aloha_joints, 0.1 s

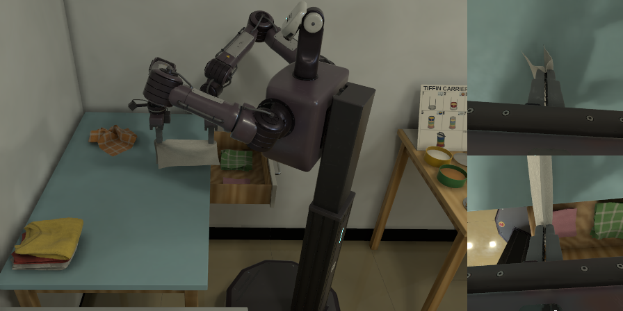R joints 114 9 -107 108 -70 19 -23, 380 25 997, 0 0 -100, 54 -84 0, 2. L joints 112 24 -117 86 -74 21 3, 541 132 997, 0 0 -100, 54 -84 0, 2. Torso joints 748. Base. Camera -362 1160 1868, 40 -72 -57, -86 -52 4
[1.955, 0.416, -2.046, 1.494, -1.286, 0.372, 0.047, 0.02, 1.993, 0.152, -1.870, 1.893, -1.218, 0.323, -0.407, 0.02, 0.748, 0.000, 0.000, 0.000]

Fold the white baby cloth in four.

[1.955, 0.417, -2.046, 1.496, -1.286, 0.370, 0.048, 0.00, 1.993, 0.152, -1.870, 1.894, -1.218, 0.323, -0.407, 0.00, 0.748, 0.000, 0.000, 0.000]
